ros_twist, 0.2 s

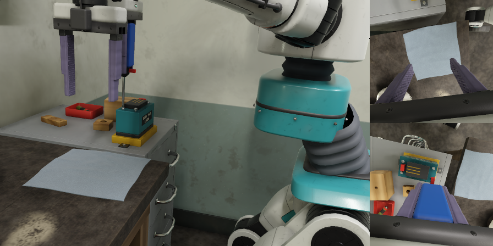R 473 106 204, 1 0 -100, -23 97 0, 42. L 424 302 178, 0 0 -100, -99 -17 0, 84. Base. Camera -1 836 329, 36 -89 -29, -92 -40 7

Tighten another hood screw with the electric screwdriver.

right_twist: {linear: {x: -0.003, y: -0.002, z: -0.007}, angular: {x: 0.00, y: 0.00, z: 0.00}}
right_gripper: {position: 0.032}
left_twist: {linear: {x: 0.000, y: 0.000, z: 0.000}, angular: {x: 0.00, y: 0.00, z: 0.00}}
left_gripper: {position: 0.084}
cmd_vel: {linear: {x: 0.000, y: 0.000}, angular: {z: 0.00}}
